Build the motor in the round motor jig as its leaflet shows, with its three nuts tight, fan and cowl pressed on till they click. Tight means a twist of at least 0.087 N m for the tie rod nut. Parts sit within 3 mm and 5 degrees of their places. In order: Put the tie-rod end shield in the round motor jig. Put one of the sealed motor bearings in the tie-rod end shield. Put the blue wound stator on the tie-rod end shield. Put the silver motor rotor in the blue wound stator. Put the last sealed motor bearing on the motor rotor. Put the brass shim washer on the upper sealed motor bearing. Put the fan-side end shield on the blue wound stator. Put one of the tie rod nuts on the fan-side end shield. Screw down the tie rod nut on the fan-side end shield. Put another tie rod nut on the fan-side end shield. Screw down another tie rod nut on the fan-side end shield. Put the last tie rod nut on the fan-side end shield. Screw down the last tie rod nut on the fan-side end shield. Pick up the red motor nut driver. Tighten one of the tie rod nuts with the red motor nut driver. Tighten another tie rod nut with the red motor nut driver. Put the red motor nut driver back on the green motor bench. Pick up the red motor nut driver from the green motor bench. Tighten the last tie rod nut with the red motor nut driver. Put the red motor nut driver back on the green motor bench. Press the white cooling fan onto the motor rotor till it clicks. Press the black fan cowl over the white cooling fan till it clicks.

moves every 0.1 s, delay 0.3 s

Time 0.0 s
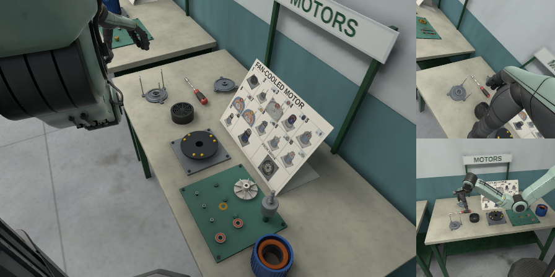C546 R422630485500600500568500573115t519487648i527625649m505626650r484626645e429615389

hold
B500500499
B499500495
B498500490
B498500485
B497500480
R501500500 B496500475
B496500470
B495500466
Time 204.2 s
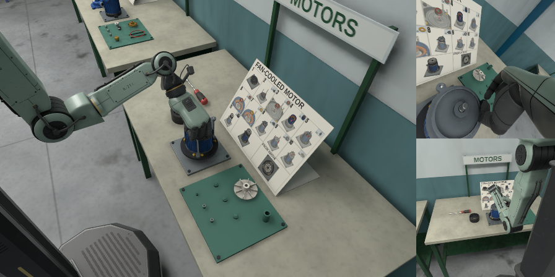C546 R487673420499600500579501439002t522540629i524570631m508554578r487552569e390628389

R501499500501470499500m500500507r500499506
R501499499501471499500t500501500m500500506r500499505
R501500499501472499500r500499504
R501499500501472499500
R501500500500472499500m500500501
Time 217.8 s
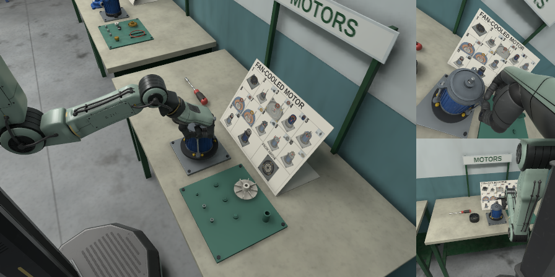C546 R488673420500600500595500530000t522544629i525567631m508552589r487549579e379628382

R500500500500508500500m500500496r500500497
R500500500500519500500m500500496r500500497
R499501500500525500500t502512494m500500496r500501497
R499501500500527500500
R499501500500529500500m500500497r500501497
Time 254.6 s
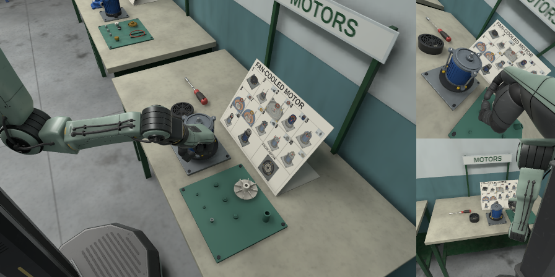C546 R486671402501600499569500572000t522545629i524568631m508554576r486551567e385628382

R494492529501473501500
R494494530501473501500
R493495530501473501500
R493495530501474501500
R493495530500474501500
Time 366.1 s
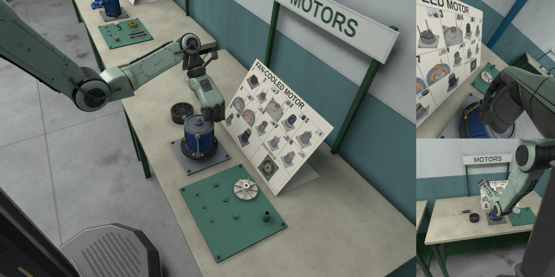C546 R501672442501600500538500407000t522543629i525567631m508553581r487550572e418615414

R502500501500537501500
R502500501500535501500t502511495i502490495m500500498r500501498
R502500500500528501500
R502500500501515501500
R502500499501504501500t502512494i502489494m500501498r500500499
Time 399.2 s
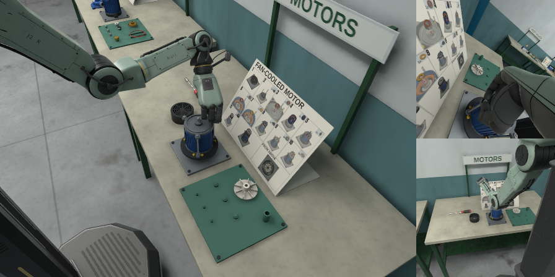C546 R501673442499600500536500407000t522542629i525570631m508552586r487548576e417616413

R501500499500465499500t500503500i500497500
R501499500501481499500t500505500i500494500
Rt500505500
R500501500t500499500i501494500
Rt501503497i501497497m500500499r500500499
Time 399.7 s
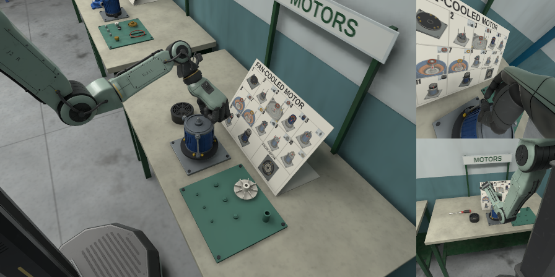C546 R501673442499600499588500453000t522543629i525569631m508552589r487548580e404624401

Rt501507496i501493495m500500497r500500497
Rt502512494i502490493m500499496r500500496
Rm500500496
Rm500500496r500500496
R500500501500506500500t501512494m500500496
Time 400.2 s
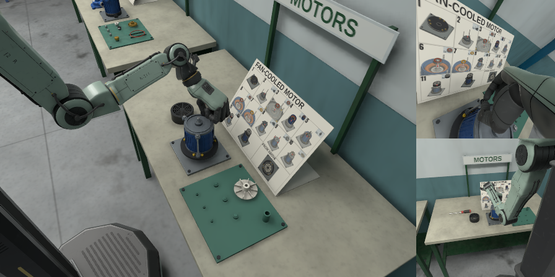C546 R501673442500600500589500454000t522544629i525567631m508552588r487548578e404624401

R500500501500521500500m500500496r500500497
R499501502500534500500m500500496r500501497
R499501502499540500500
R499501502499542501500m500500496r500501497
R500501502500542501500
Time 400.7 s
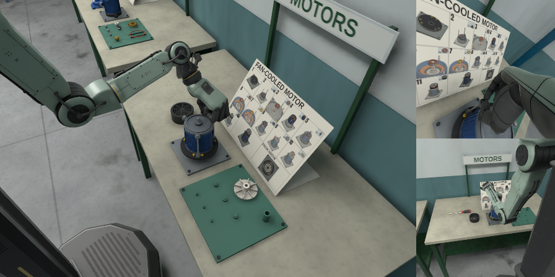C546 R501673442500600501577500436000t522544629i525567631m508552581r487548573e409621406

R500500502500541501500t501511495m500501498r500501498
R500500501499530501500t501505497i501495497m500500501r500500499
Rt500500499i500499500m500500502r500500501
R501500500500501500500t500499500i500501500
R501500500500498500500t500499500
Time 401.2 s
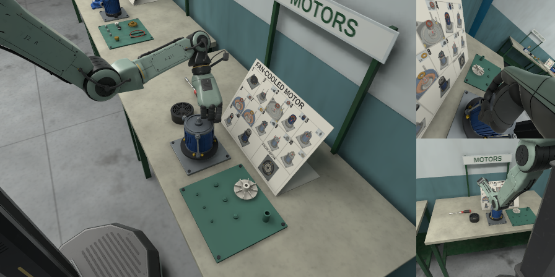C546 R500673443500600500512500401000t522544629i525567631m508553577r487550569e426609420

R500500500500488500500t500498500i500502500
R501501500500472500500t500498500i500503500m500500501r500499502
R500501498500462500500m500500506r500499505
R500499498500459500500r500499505
R500499498500458499500i499501499m500500506r500500505
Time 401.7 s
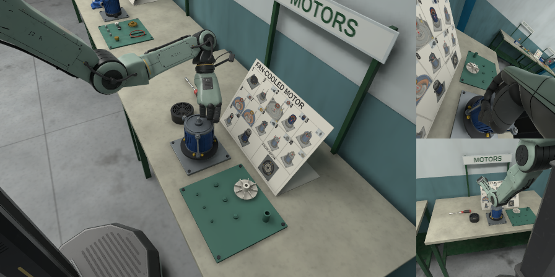C546 R501673443500600500521500402000t522543629i525569631m508552579r487550570e422613417

R501500498501459499500m500500505r500500504
R501501499501464499500t500503500i500497499m499500505r500500504
R501500500500479499500t500505500i500495500
R500500499500495499500t500505500
Rt500501500i500495500
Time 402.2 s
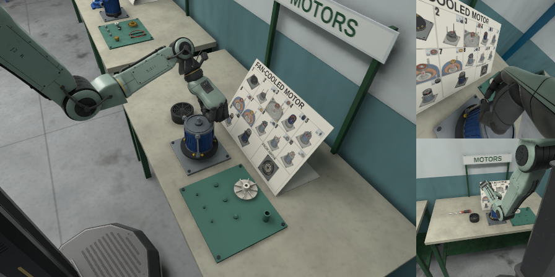C546 R501673442499600500583501444001t522542629i524571631m508552587r487549578e405623402

R500501500500506500500t500501499i500498499
R500501500500520500500t501506496i501494496m500500497r500500498
R499501501500534500500t502510494i502491494m501500496r500500496
R499500501500540500500t502511494i502490494
R500500502500542500500t501512494m500500496r500500496
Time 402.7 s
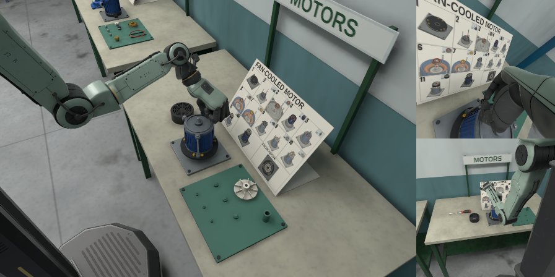C546 R501673442500600500585500447000t522544629i524567631m508552589r487549579e406622403

R500500502500542501500m500500496r500500497
R500500502500541501500t501511495r500500497
R501500501500529501500t501505498i501495498m500499500r500500499
Rt500499500i500499500m500500503r500500502
R501500500500501500500i500501500
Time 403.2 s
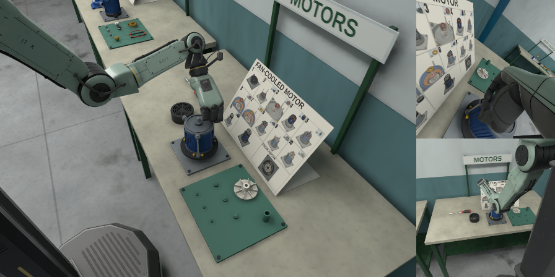C546 R500673442501600500524500403000t522544629i525567631m508552583r487549574e424611418

R501500500500498500500t500498500
R500500500500487501500i500502500
R500500499500472501500i499503500m500500502r500500502
R500500499500462500500m500500503r500500503
R500500498500459499500i500501500r500500504
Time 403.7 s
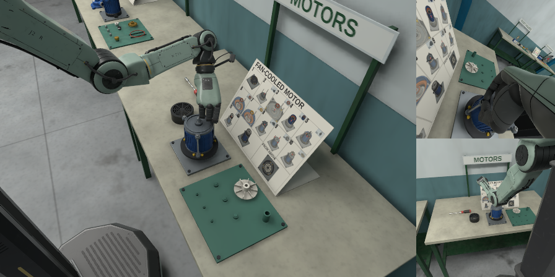C546 R501673443500600500510500401000t522543629i525568631m508552585r487549575e425610419

R501500498500458499500m500500503
R502500499501459499500
R502500499501464499500t500503500i500498500
R500500499500479499500t500505500i500495500
R500500500t500505500i500495500
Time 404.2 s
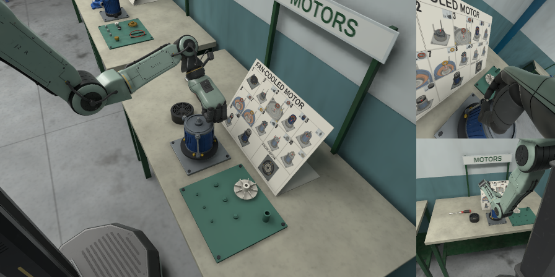C546 R501673442499600500574500433000t522542629i524571631m508552589r487549579e408622405

Rt501499500i501494500
Rt501502498i501497498
Rt501507496i501494496m500500497r500500497
Rt502512494i502491494m500499496
Ri502490494r500500496
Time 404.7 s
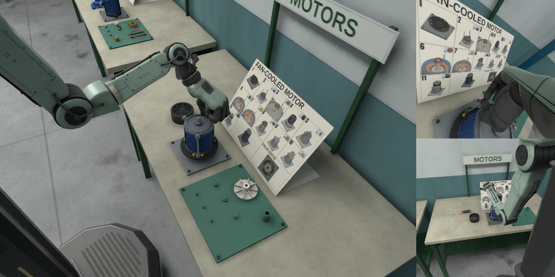C546 R501673442500600499589500454000t522544630i524567632m508552590r487549579e404624401

Rt501513494m500500496r500500497
R500501501501505500500t501512494i502489493m500500496r500500497
R500501501501519500500m500500496r500500497
R499501501500532501500m500500496r500500497
R499501501499540501500m500500496r500501497
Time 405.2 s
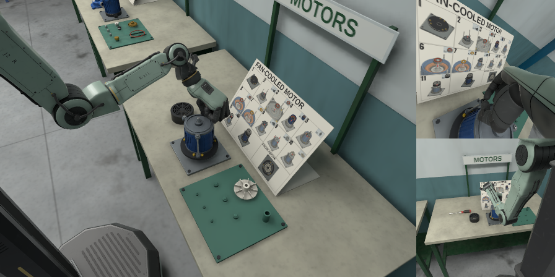C546 R501673442500600500588500453000t522544629i525567631m508551584r487549575e404624401

R499501502499543501500
R500501502499542500500m500501497r500501497
R500501502500541501500
R500500501500532501500t501506497i501494497m500500499r500500499
Rt500499500i500499500m500499502r500500502
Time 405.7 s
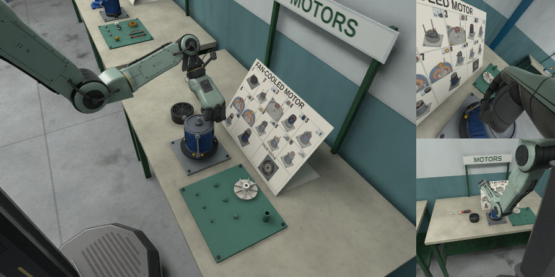C546 R501673442500600501541500409000t522545629i525567631m508551579r487550571e419614415

Ri500501500m500499502
R500500500500498500500t500499500
R500500500500489500500t500498500i500502500
R500501499500474501500t500498500i499503500m500500504r500499503
R501501499500463500500m500500507r500499506
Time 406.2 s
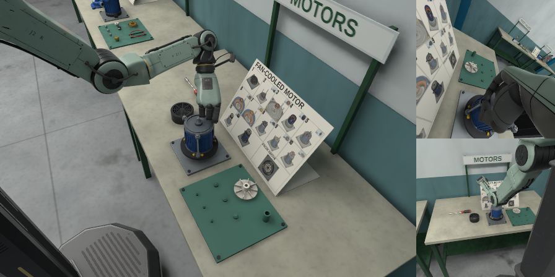C546 R501673443500600500507500400000t522544629i525568631m508551579r487550571e426609420

R500500498500459499500m500500507r500499506
R500499498500458499500i500500499m499501506r500499505
R501500498500459499500m500500503
R502500499500462499500t500503500i500497500m500501503r500500502
R501500500501477499500t500506500i500495500m500501502
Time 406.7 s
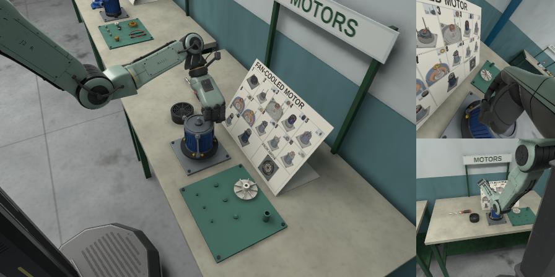C546 R501673442499600500561500421000t522542629i524571631m508551586r487549577e411620408

R500500499501494499500r500500501
R500501500500502500500t500500499i501494499
R500501500500505500500t501502498i501497498
R500501500500518500500t501506496i501493496m500500497r500500497
R499501501500533500500t502511494i502491494m500500496r500500496
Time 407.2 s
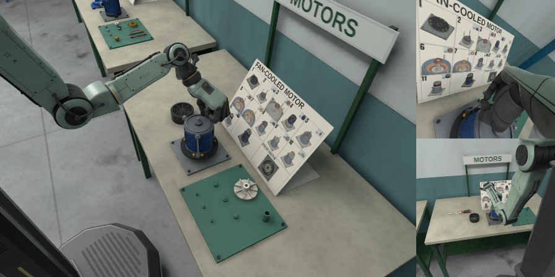C546 R501673442500600500588500453000t522545630i524568631m508552589r487548579e404624401

R499500502500540500500t501512494i502490494
R499500502500542500500m500500496r500500496
R500500502500542501500i502489494m500500496
R500500502500541501500m500500496r500500497
R500500501499531501500t501506497i501494497m500500499r500500499
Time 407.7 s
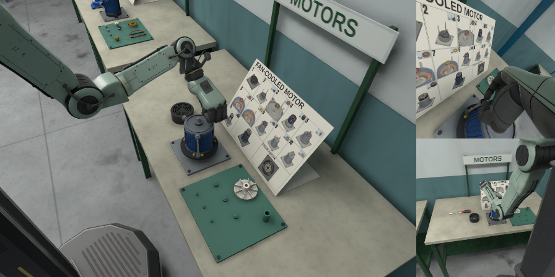C546 R501673442501600501555500416000t522544629i525567631m508552586r487548576e415617412

Rt500500499i500499500m500500503r500500502
R501500500500502501500t500499500i500501500m500500503
R501500500501498500500
R500500500500489500500t500498500i500502500
R500501499500474500500t500497500i499503500m500500502r500500501
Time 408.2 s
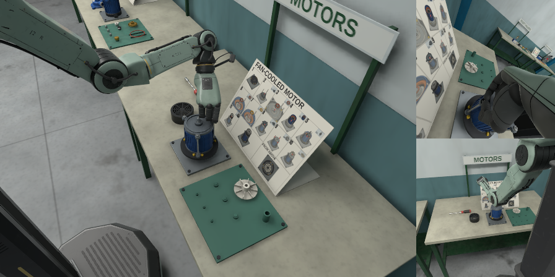C546 R500673443500600500507500400000t522544629i525567631m508552584r487548574e427609420

R500501499500463500500t500499500m500500503r500500503
R500500498500459500500r500500504
R501499498500458499500m500500503
R501500498501459499500
R501500499501462499500t500502500i500497500r500500501
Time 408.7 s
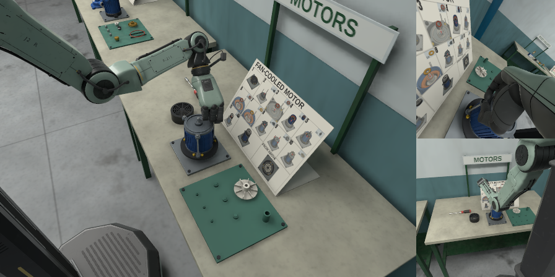C546 R501673443499600500548500412001t522542629i524570631m508552587r487548577e415618411

R501500500500477499500t500505500i501494500
hold
Rt500504499i501494499
Rt501502498i501497498
Rt501507496i501493495m500500497r500500497
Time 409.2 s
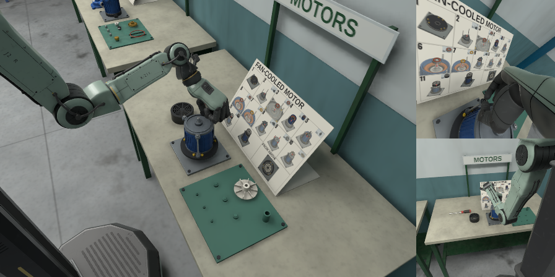C546 R501673442500600499589500454000t522544629i524567632m508552589r487548580e404624401

Rt502511494i502489493m500500496r500500496
Rt502511494
R500500501500501500500t502512493i503488493m500500496r500500496
R500500501500504500500m500500496
R500501501501517500500t501512494i502488493m500500496r500500497
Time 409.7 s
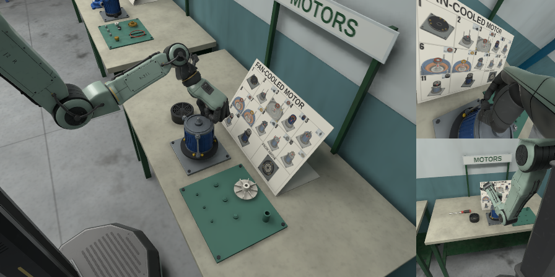C546 R501673442500600500589500454000t522544629i524567631m508552586r487548576e404624401

R500501502500531500500m500500496r500501497
R500501502500539501500
R499501502500542501500m500500496r500501497
R499501502499543501500
R500500502499542501500m500501497r500501497
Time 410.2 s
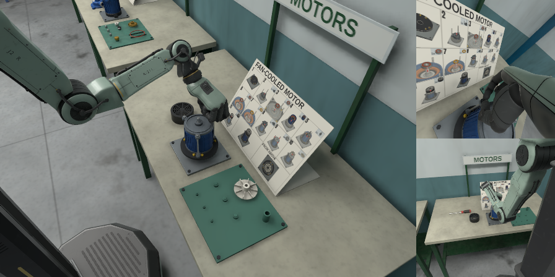C546 R501673442500600501569500428000t522544629i526567632m508553580r487549572e411620408

R500500501499533501500t501507497i500493497m500501500r500500499
R500500501500516501500t500501500i500499500m500500502r500500501
R500500500500503500500t500499500i500501500
R500501500500498500500
R500501500500490500500t500498500i500502500
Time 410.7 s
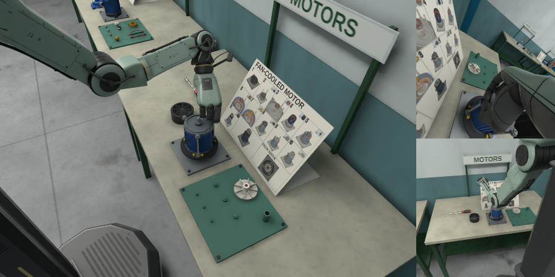C546 R501673443500600500507500400000t521544629i525567632m508553577r487550568e427609420

R500500499500475501500t500498500i500502500
R500500499500464500500t500498500i500503500
R500500498500460499500m500500501r500499501
R500500498500459499500m500499505r500499505
R501500498500459499500t501500499i499500499m500500507r500499507
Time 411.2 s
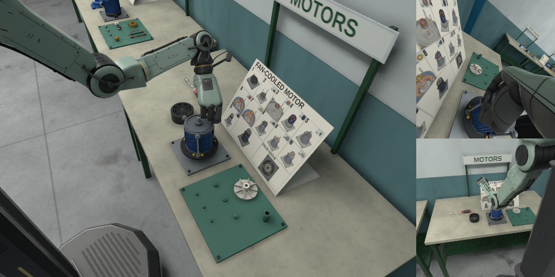C546 R501673443499600500532501405000t521542629i525569632m508553579r487550570e419615414

R502500499500461499500t501503499i499497499m500500509r500500508
R501500500501476499500t501506499i500494499
Rt500505500r500500503
R500500500500501500500t500500501i501495500
R500501500500504500500t500502498i500497498
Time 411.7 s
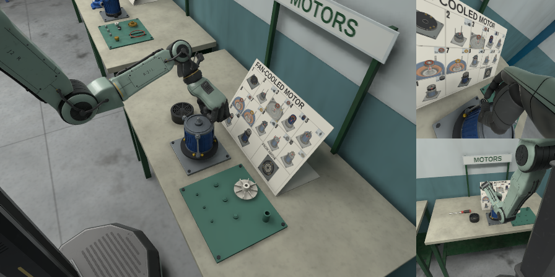C546 R501673442499600499587500451000t522543629i524569631m508552587r487549578e404624401

R500501500500517500500t501507495i501493495m500500497r500500497
R499501501500532500500t502511493i502490493m500500496
R499500502500540500500r500500496
R499500502500542500500t501512494m500500496r500500496
R500500502500541501500i502489494m500500496
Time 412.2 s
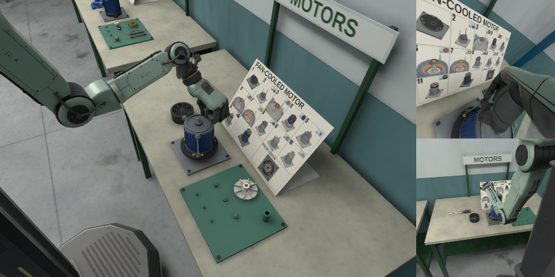C546 R501673442500600500578500438000t522544629i525567631m508552588r487549578e409621406

R500500502500540501500m500500496r500500497
R500499501499532501500t501506497i501494497m500500499r500500499
R501500501499516501500t500501500i500499500m500500502r500500501
R501500500500503500500t500499500i500501500r500500502
R501500500501498500500m500500502
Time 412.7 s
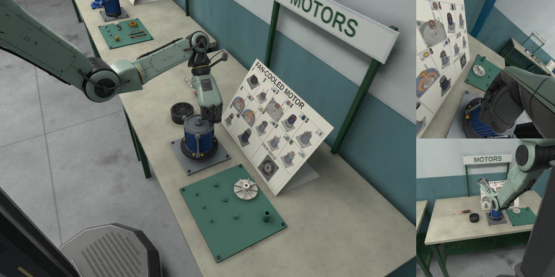C546 R500673442500600500514500401000t522544629i525567631m508553581r487549573e426609419

R500500500500490501500t501498500i500502500
R500500499500475501500i499503500m500500503r500500502
R500500499500464500500t500499500r500500503
R500500499500459499500i500502500r500500504
R500500498501458499500m499500503
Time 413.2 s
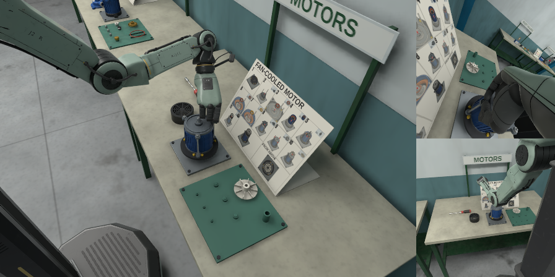C546 R501673443499600500518500402000t522543629i524569631m508552584r487549575e422612417

R501500498501459499500r500500502
R502500499500462499500t500502500i500498500m500500503
R501500500500475499500t500505500i500494500
hold
Rt500504500i501494500
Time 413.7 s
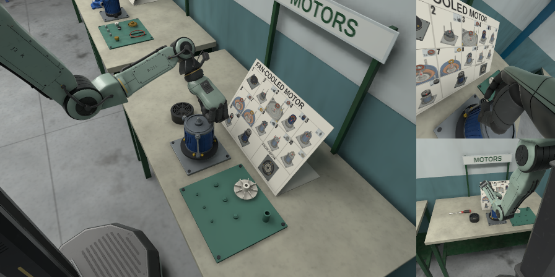C546 R501673442499600500581501442001t522542629i524571631m508552589r487548579e406623402

Rt501501498i501497498
Rt501505496i501493495m500500497r500500498
Rt501510494i502490493m500499496r500500496
Rt501511494i502489493
R500500500500501500500t501512494m500500496r500500496
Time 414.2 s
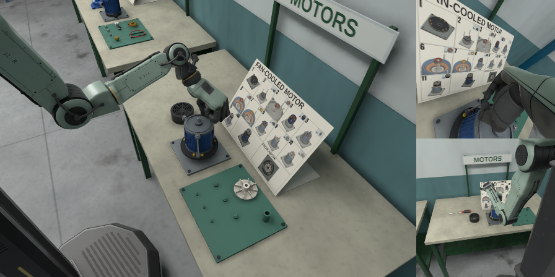C546 R501673442500600500589500454000t522544629i525567632m508552590r487548579e404624401

R500500500500503500500m500500496r500500497
R500500501500516500500m500500496r500500497
R499500501500530500500m500500496r500501497
R499500501500538500500
R499500502500542500500m500500496r500501497
